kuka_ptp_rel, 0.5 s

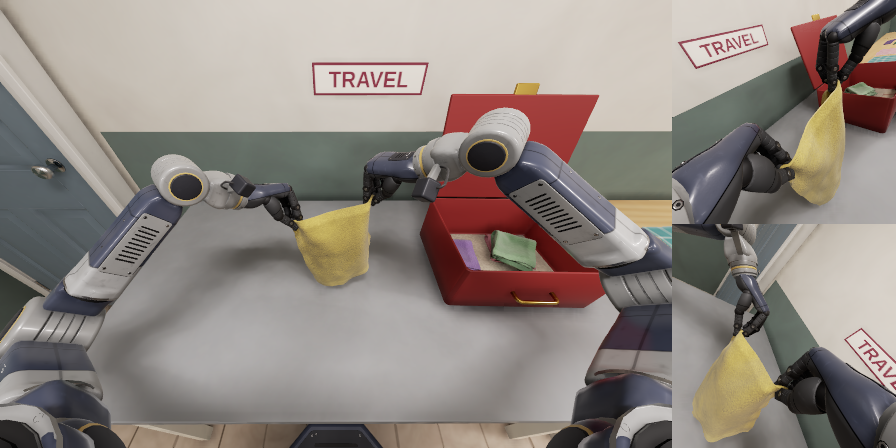R joints 46 89 -60 102 85 -68 5, 511 -78 1119, 25 14 -96, 60 75 27, 0, tips 16 45 124, 23 54 127, 2 47 124, -13 47 122, -28 49 109. L joints 48 72 -59 102 81 -72 22, 506 95 1056, -4 -40 -91, -87 47 -17, 0, tips 16 -40 125, 21 -53 126, 5 -49 127, -13 -47 122, -27 -49 109. Torso joints 536. Base. Head 0 42. Camera 118 0 1404, 74 0 -67, 0 -100 0

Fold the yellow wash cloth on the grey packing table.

R: PTP_REL {A1 1.08, A2 0.71, A3 -4.88, A4 5.32, A5 -12.77, A6 -0.33, A7 21.29}
L: PTP_REL {A1 -1.01, A2 5.11, A3 -3.13, A4 5.65, A5 -12.40, A6 -0.39, A7 11.64}
